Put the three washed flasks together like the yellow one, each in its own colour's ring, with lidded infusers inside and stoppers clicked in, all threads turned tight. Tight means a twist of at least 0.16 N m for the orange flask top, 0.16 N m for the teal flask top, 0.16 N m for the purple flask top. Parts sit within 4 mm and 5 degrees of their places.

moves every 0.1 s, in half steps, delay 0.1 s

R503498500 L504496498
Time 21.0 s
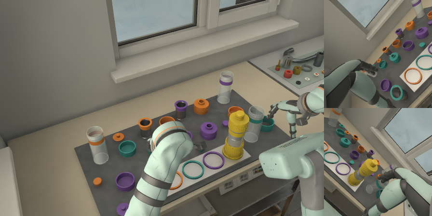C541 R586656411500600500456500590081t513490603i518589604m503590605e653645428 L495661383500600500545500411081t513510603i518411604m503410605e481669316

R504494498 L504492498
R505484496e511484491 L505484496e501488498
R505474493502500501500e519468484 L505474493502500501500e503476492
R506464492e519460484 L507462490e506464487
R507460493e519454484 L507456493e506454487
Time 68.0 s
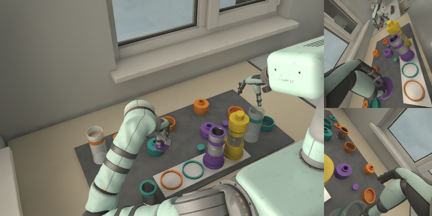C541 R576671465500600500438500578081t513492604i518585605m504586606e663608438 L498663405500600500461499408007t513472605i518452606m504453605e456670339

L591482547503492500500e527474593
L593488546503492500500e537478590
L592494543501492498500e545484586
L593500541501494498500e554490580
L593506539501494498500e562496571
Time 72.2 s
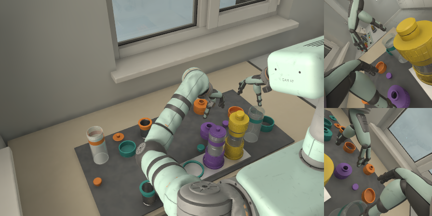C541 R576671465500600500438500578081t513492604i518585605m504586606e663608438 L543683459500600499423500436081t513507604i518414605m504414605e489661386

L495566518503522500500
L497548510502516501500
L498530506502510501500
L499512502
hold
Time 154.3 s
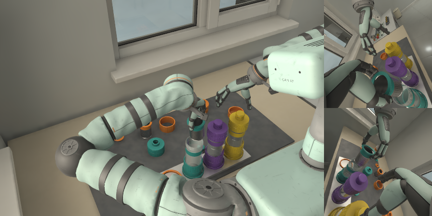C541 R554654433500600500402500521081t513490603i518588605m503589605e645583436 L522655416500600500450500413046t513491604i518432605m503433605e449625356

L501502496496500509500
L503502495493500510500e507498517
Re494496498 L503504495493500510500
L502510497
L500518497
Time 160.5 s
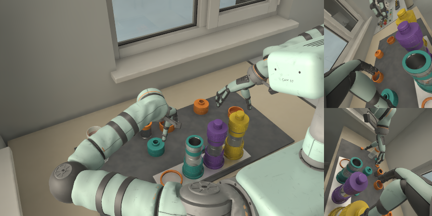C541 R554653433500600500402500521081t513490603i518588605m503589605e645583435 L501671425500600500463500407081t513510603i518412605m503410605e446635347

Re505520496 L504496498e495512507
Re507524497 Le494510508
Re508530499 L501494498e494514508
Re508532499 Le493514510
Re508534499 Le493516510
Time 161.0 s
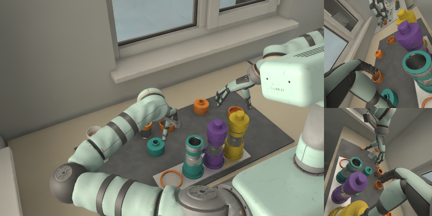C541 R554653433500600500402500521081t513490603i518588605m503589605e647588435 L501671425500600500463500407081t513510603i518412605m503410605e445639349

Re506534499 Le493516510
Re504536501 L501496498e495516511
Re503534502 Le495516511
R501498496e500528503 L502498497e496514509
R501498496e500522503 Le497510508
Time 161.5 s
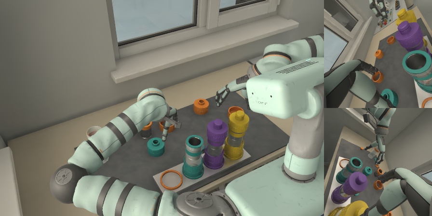C541 R554653433500600500402500521081t513490603i518588605m503589605e650598434 L501671425500600500463500407081t513510603i518412605m503410605e443643351

Re498516503 L501498498
R501498498
hold
hold
hold
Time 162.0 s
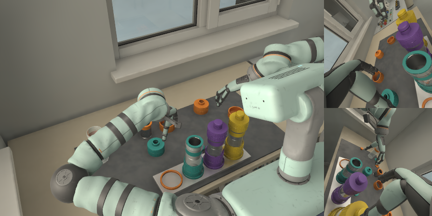C541 R554653433500600500402500521081t513490603i518588605m503589605e650601435 L501671425500600500463500407081t513510603i518412605m503410605e442644352

hold
hold
hold
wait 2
B497497502
B492491505
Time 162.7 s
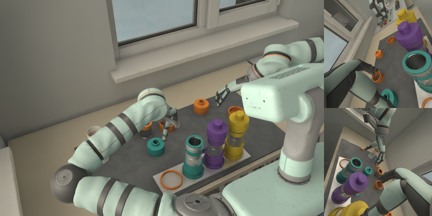C541 R554653433500600500402500521081t513490603i518588605m503589605e650601435 L501671425500600500463500407081t513510603i518412605m503410605e442644352

L505496496500500500500 B488487507
B490490505
hold
hold
hold
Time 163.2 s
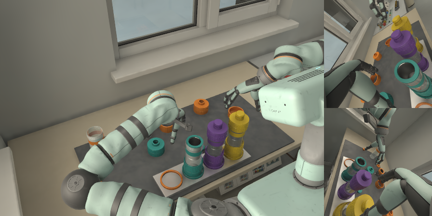C541 R560653430499600500402499520081t513490603i518588605m503589605e654601434 L508670421499600500464500407081t513510603i518412605m503410605e448644348

hold
hold
hold
hold
hold
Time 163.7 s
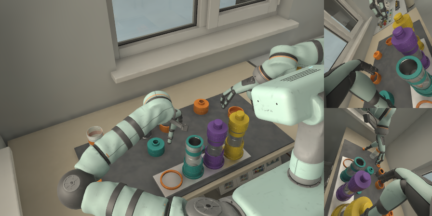C541 R558653431500600500402500520081t513490603i518588605m503589605e654601434 L506671422500600500464500407081t513510603i518412605m503410605e448644348

hold
hold
hold
hold
hold
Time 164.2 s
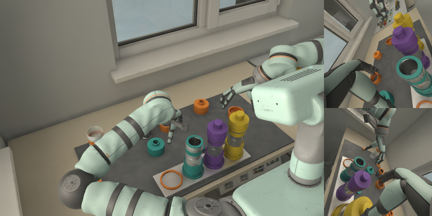C541 R558653431500600500402500520081t513490603i518588605m503589605e654601434 L506671422500600500464500407081t513510603i518412605m503410605e448644348

hold
hold
hold
hold
hold
hold
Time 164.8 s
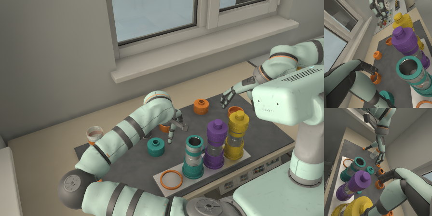C541 R558653431500600500402500520081t513490603i518588605m503589605e654601434 L506671422500600500464500407081t513510603i518412605m503410605e448644348

hold
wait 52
L492492501500496500500t500494501i500502501m500502500
L479488505500490500500t500489501i500508501m500508500
L465480512500482500500t500485501i500512501m500512500
L450470519500476500500t500488500i500511500m500511500
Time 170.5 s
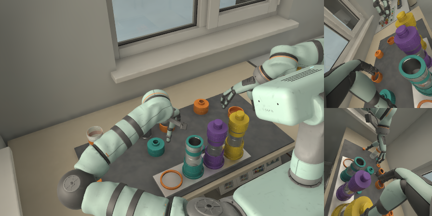C541 R558653431500600500402500520081t513490603i518588605m503589605e654601434 L503670423500600500468500405078t513505604i517415606m503413605e448644348

L443462521500470500500t500489500i500509499m500512500
L439458523502466501500t500488500i500509500m500512500
L439456523502464501500t500492500i500511500m500512500
L443458521500464500500t500495500i500511500m500512500
L443460521502464501500t500496500i500505500m500505500
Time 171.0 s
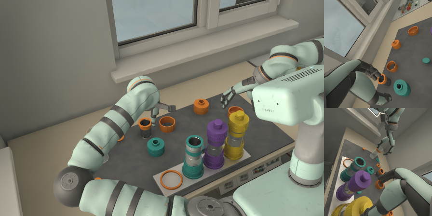C541 R558653431500600500402500520081t513490603i518588605m503589605e654601434 L488660429500600500496500400042t513486605i517433606m503432606e448637346

L443462521500464503500i500504500m500505500
L446466521499464502500t500496500
L446472521502464501500t500498499i500504499
L443478521502464501500t500493499i500506499m500503499
L441484522500464503500t500499500i501500500m500501500
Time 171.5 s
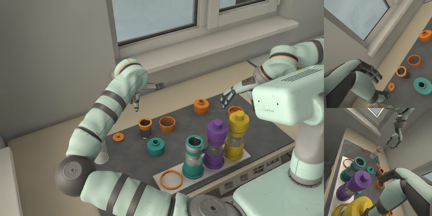C541 R558653431500600500402500520081t513490603i518588605m503589605e654601434 L472651435501600500531499405029t513482605i517441605m503440606e450631348

L442494523500464503500i500498500
L445504522502464501500m500499500
L446516521500464500500
L449526520500464500500
L453534518500464503500
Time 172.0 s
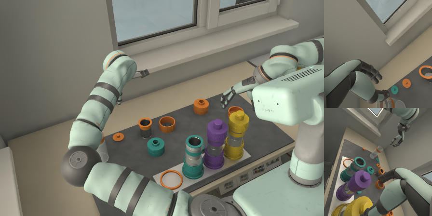C541 R558653431500600500402500520081t513490603i518588605m503589605e654601434 L455652442501600499561499421027t513480605i517441605m503441605e452630354

L457542516500464503500
L462548515502464501500
L465552512502466501500
L468556511500466503500
L470558511499464502500
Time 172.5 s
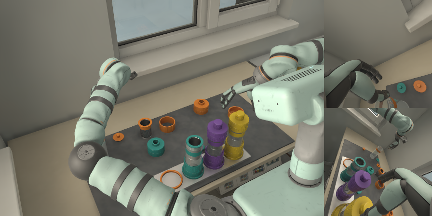C541 R558653431500600500402500520081t513490603i518588605m503589605e654601434 L443664447501600500584499446028t513481605i517440605m503440605e454634360

L474560509500464500500
L477564508502464501500
L477566508502464501500
L477568508502466501500
L478570507499466502500
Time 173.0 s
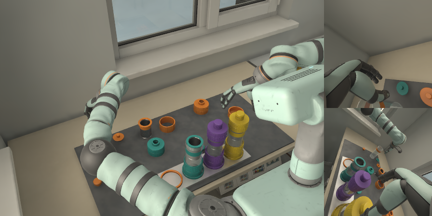C541 R558653431500600500402500520081t513490603i518588605m503589605e654601434 L435682450501600500598499479028t513481605i517440605m503440605e458641369

L481570506499466502500
L487560505502472501500
L490548503502480501500
L490542500502482501500
L493538500502484501500
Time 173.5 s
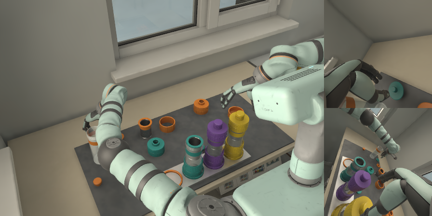C541 R558653431500600500402500520081t513490603i518588605m503589605e654601434 L430701452501600500600499507028t513481605i517440605m503440605e465651379

L497522500500490500500
hold
hold
hold
hold
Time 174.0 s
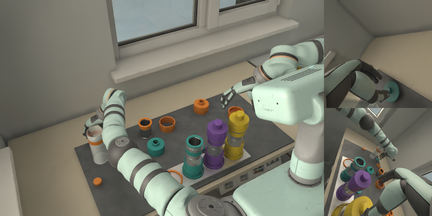C541 R558653431500600500402500520081t513490603i518588605m503589605e654601434 L428706453501600500599500515028t513481605i517440605m503440605e469654383

hold
L502496494
hold
L503496495
L503496495
hold
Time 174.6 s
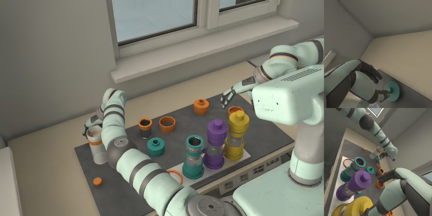C541 R558653431500600500402500520081t513490603i518588605m503589605e654601434 L428706453500600500599500515028t513481605i517440605m503440605e469654383

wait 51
L502498497
L502504497
L503510495t500497500i500502500m500503500
L503518495t500494500i500504500m500505500
L502522497
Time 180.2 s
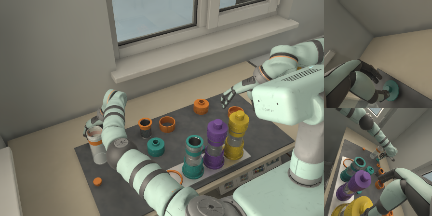C541 R558653431500600500402500520081t513490603i518588605m503589605e654601434 L429708453500600500599500515027t513480605i517441605m503441605e469655382

L502520497t500495500i500504500m500505500
L501512496t500496500i500504500m500505500
L501506496t500496500i500504500m500505500
L502504497t500495500i500504500m500505500
Lt500495500i500504500m500505500
